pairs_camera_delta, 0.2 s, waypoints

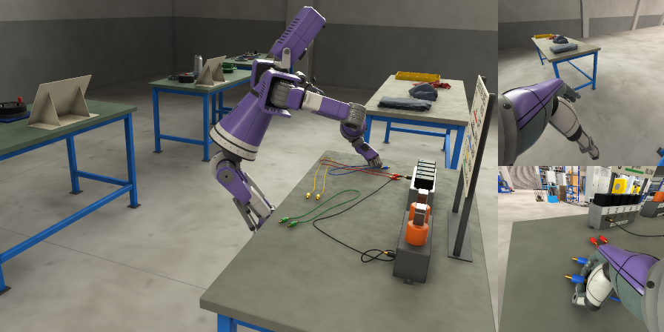R 629 3 2160, 44 77 47, 35 33 -88, 5, tips 18 32 106, 18 60 108, 6 43 74, -10 40 66. L 433 -343 2547, 37 93 2, -62 26 -74, 96, tips 15 12 123, 21 -106 124, 4 -106 125, -13 -107 122. Base. Camera 739, 3 -94 -35

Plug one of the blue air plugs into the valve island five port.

R: position x=+0 y=+0 z=+0 grip=-5 thumb thumb_x=+1 thumb_y=+9 thumb_z=-4 index index_x=+2 index_y=-10 index_z=-5 middle middle_x=+0 middle_y=+0 middle_z=-2 ring ring_x=+0 ring_y=+0 ring_z=-2 | L: position x=+0 y=+0 z=+0 | base forward=+0 left=+0 turn_left=+0.0
